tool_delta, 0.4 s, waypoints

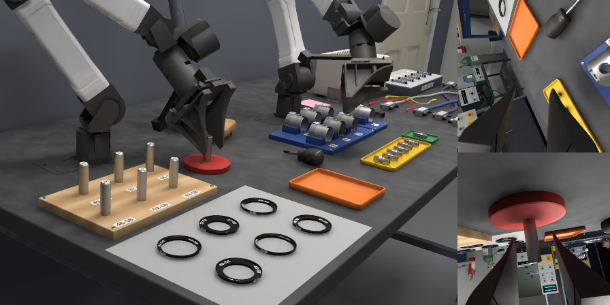R -8 334 1046, 64 64 -44, 56 0 83, 50. L 270 261 1191, -1 58 -81, 13 81 58, 45. Camera 378, 3 31 95, 100 -8 0

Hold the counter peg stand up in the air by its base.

R501500500500500500455 L500500500500500500500
